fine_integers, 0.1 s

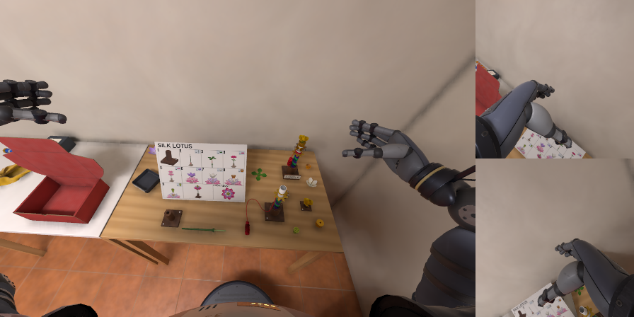R 437 -280 540, 54 82 -21, 83 -55 -1, 96, tips 15 -12 123, 21 106 124, 4 106 125, -13 107 122, -28 104 102. L 425 328 652, 64 -66 -38, -73 -68 -7, 96, tips 15 12 123, 21 -106 124, 4 -104 125, -13 -106 122, -28 -104 102. Base. Head -1 49. Camera 141 -2 825, 64 -2 -77, -2 -100 0
43740,-27998,53965,-18188,-9630,-14657,9600,1494,-1201,12307,2112,10563,12425,394,10632,12533,-1255,10667,12163,-2815,10435,10224,42468,32801,65166,21125,-9816,14525,9600,1503,1199,12308,2101,-10563,12424,402,-10351,12527,-1255,-10625,12169,-2815,-10425,10229,0,0,0,-232,8639

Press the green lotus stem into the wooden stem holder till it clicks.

43766,-28000,53984,-18176,-9629,-14668,9600,1492,-1200,12307,2112,10562,12425,393,10631,12533,-1256,10666,12164,-2815,10434,10224,42498,32793,65192,21112,-9820,14537,7706,1502,1196,12309,1634,-10563,12423,501,-5162,9618,-1104,-5211,10191,-2416,-6400,10295,0,0,0,-232,8639
